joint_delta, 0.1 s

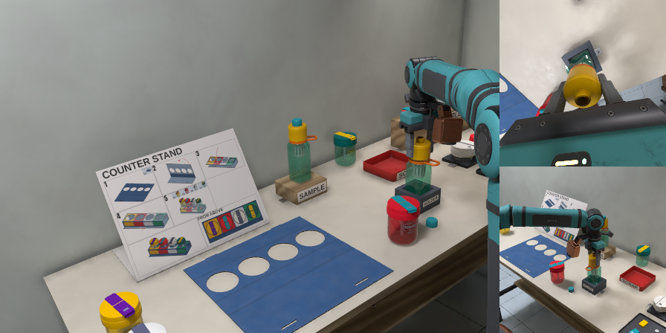R joints 31 8 88 0 83 157, 652 -349 974, 0 0 -100, -13 -99 0, 57. Camera -263 613 1534, 83 -38 -41, -46 -88 -10

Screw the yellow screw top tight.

R499500501500500551488
